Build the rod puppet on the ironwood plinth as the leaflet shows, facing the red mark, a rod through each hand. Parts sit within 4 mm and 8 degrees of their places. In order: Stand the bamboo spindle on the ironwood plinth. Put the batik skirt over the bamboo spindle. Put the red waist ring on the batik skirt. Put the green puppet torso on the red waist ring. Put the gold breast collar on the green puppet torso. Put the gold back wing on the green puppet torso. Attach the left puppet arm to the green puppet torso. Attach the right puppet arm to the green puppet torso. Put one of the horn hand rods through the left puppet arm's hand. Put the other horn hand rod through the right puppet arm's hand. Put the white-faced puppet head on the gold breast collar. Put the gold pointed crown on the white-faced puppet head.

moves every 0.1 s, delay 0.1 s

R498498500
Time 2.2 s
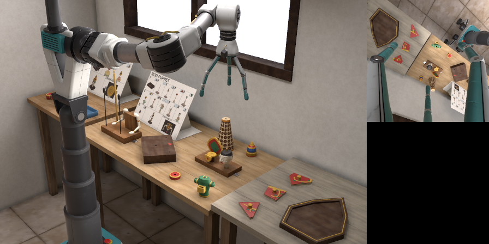C525 R541653648500600500426500568175t500404700i583548700m417548700e487594574

R498495500t500506500i495497500m505497500
R498489500t500512500i490494500m510494500
R498488500t500512500i490494500m510494500
R498491501t500511500i491495500m509495500
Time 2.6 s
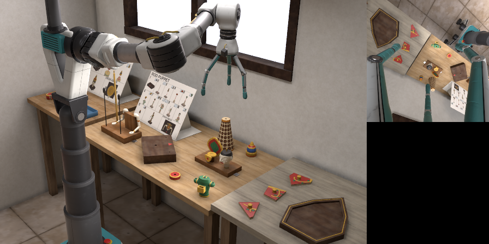C525 R541651647500600500426500568160t500414700i575543700m425543700e487594574

R498495501t500511500i490495500m510495500
Rt500511500i491495500m509495500
Rt500511500i491495500m509495500
Rt500511500i491494500m509494500
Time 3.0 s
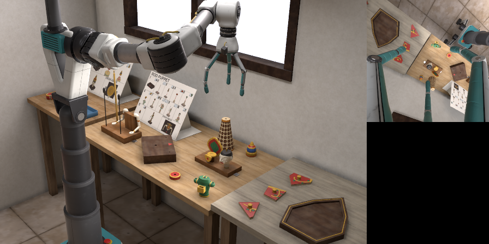C525 R541650648500600500426500568133t500428700i563537700m437537700e488595575

Rt500511500i491494500m509494500
Rt500511500i490494500m510494500
R498498500t500511500i490495500m510495500
R497497501t500511500i490495500m510495500
